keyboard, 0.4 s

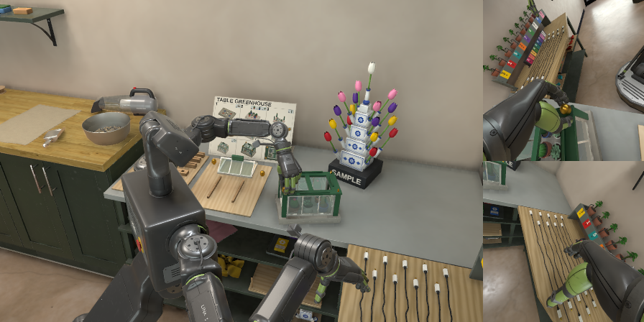R 232 811 682, 0 100 0, 89 0 45, 96, tips 15 -12 123, 21 106 124, 4 106 125, -13 107 122, -28 104 102. L 157 899 1243, -1 100 0, -36 -1 93, 28, tips 14 -26 125, 24 -68 125, 7 -69 126, -10 -41 60, -21 -40 54. Base. Camera 1065, -1 53 85, 100 1 0

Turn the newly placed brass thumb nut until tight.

R> s1 L> s1 q37 ring 0 0 2 little 0 0 3
